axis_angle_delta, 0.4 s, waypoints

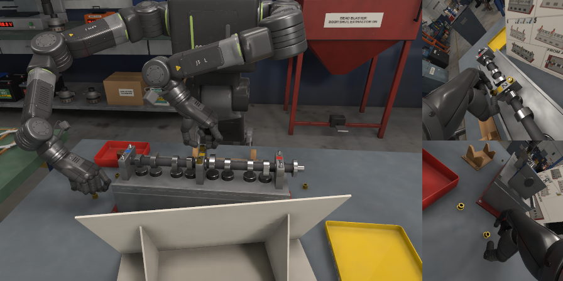R 452 -313 22, 0 1 -100, 0 100 1, 23, tips 16 21 106, 17 73 108, 7 43 74, -10 40 66, -22 39 59. L 414 6 165, 2 0 -100, -11 -99 0, 9, tips 17 -30 106, 18 -65 108, 7 -43 74, -10 -40 66, -21 -39 59. Base. Camera 1079 128 582, -86 -13 -50, -13 99 -2

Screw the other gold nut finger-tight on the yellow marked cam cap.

right position: -0.1 0.1 -0.3; rotation: -0.43 0.89 0.16 0.3; gripper: 2.3; thumb: 0.0 0.0 0.0; middle: 0.0 0.0 0.0; ring: 0.0 0.0 0.0; little: 0.1 0.0 0.0
left position: 0.0 0.2 -0.4; rotation: 0.01 0.15 0.99 7.1; gripper: 0.9; thumb: 0.0 0.0 0.0; index: 0.0 0.0 0.0; middle: 0.0 -0.1 0.0; ring: 0.0 0.0 -0.1; little: 0.0 0.0 0.0
base: 0.0 0.0 0.0
